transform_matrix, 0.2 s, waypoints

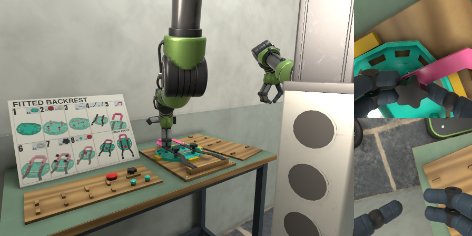R 307 -426 223, 0 0 -100, 15 99 0, 23, tips 0 -20 129, 12 20 131, -12 20 131. L 515 7 45, 0 0 -100, 85 -53 0, 26, tips 0 22 129, 12 -22 130, -12 -21 131. Base. Camera -286 511 355, 80 -56 -19, -57 -82 0
right matrix: -0.989 0.149 0.002 0.307 0.149 0.989 -0.005 -0.426 -0.002 -0.004 -1.000 0.223; gripper: 0.023; thumb: 0.000 -0.020 0.129; index: 0.012 0.020 0.131; middle: -0.012 0.020 0.131
left matrix: 0.531 0.847 -0.004 0.515 0.847 -0.531 -0.001 0.007 -0.003 -0.003 -1.000 0.045; gripper: 0.026; thumb: 0.000 0.022 0.129; index: 0.012 -0.022 0.130; middle: -0.012 -0.021 0.131
base: 0.000 0.000 0.000

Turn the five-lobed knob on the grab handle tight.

right matrix: -0.989 0.149 0.002 0.307 0.149 0.989 -0.005 -0.426 -0.003 -0.004 -1.000 0.223; index: 0.012 0.019 0.131; middle: -0.012 0.019 0.131
left matrix: 0.667 0.745 -0.005 0.514 0.745 -0.667 0.000 0.007 -0.003 -0.003 -1.000 0.045; gripper: 0.011; thumb: 0.000 0.016 0.127; index: 0.012 -0.016 0.128; middle: -0.012 -0.015 0.128
